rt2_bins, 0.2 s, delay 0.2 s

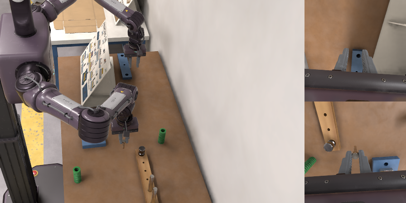R 408 -221 152, 1 -1 -100, -100 -2 -1, 15. L 536 282 152, 0 0 -100, -100 0 0, 29. Base. Camera 224 -1217 1401, 20 68 -70, 98 -20 8

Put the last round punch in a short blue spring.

0 103 165 136 129 129 127 255 128 128 128 128 128 128 189 128 128 128
